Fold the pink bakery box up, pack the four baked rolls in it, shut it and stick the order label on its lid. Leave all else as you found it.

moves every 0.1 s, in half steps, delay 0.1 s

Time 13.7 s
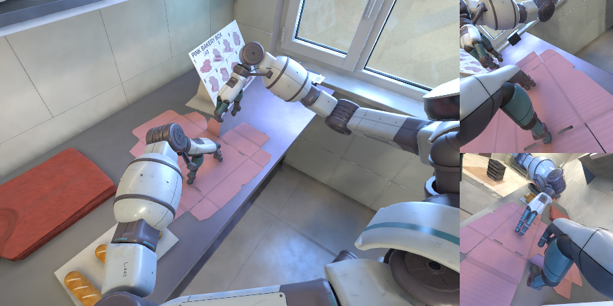C548 R508663447491599492434487426033t523521637i524595639m508554592e623660448 L485681396502600503433503426119t521514652i530370654m505370655e462634266

R586538438 Lt499494501
R584540430e595540488
R583540426 Lt499493502
R579542429 Lt499492502
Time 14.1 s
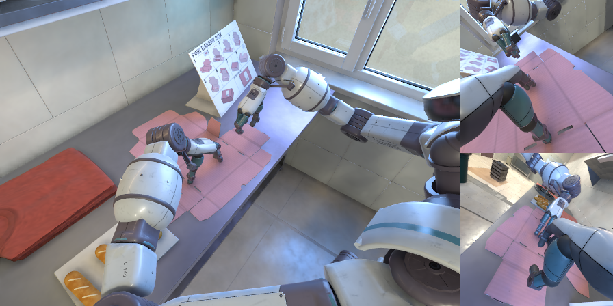C548 R527669436491599492434488426033t523521637i524595639m508554592e643669446 L485682396502600503433503426119t521514651i530370654m506369654e462634266

R560558436 Lt499494501m500500501
R535570450
R512556469
R497532486
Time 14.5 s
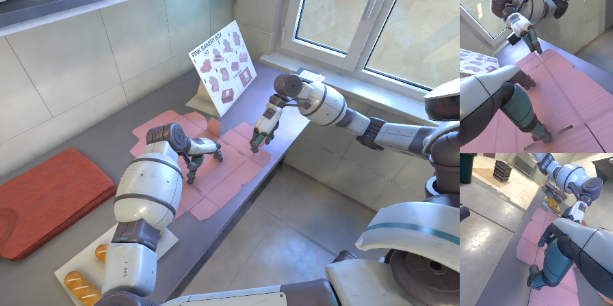C548 R540680422491599492434488426033t523521637i524595639m508554592e659676441 L485681396501600503433503426119t521513651i530370654m506369654e462634266

R489512491
R487506489
R487504489 Lt499495501
R489504493t501500501 Lm500501502
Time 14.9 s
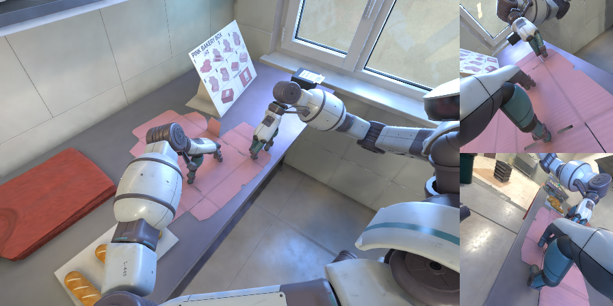C548 R539684419492599491434488426033t523521637i524595639m508554592e659678440 L485681396501600503433503426119t521512652i530370654m506369654e462634266

hold
R494506496
Rt500503500
Lt500495501
Lm501500500
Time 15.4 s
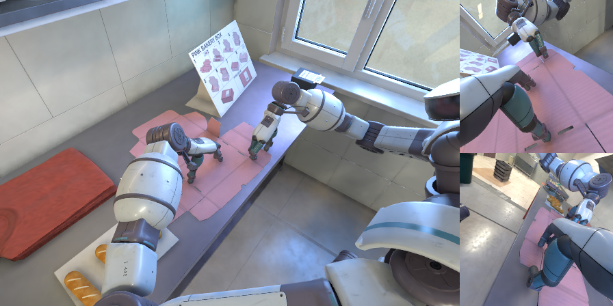C548 R538684418492599492434489426035t523519639i524595639m508554592e658678440 L485681396502600503433503426119t521511652i530370654m506370655e462634266

R496502498t500504499
R496494500
R496484498t500505498 Lt501496501
R494476496 Lm500500501
R489468493t500505498 Lt501495501
